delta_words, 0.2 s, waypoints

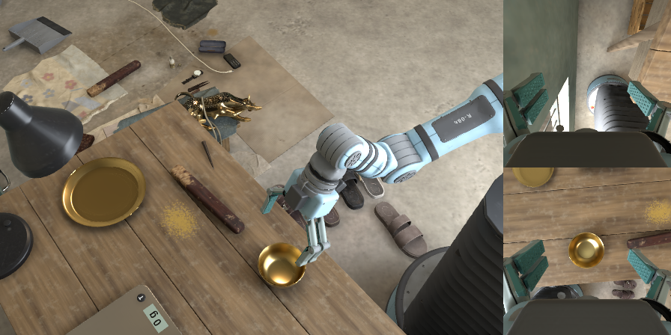R 63 873 471, -37 90 -25, -56 0 83, 120. L 445 934 3, 3 100 -3, -69 4 72, 120. Camera 1796, 0 81 59, 100 0 0

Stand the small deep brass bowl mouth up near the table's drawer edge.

R down 23 L down 23
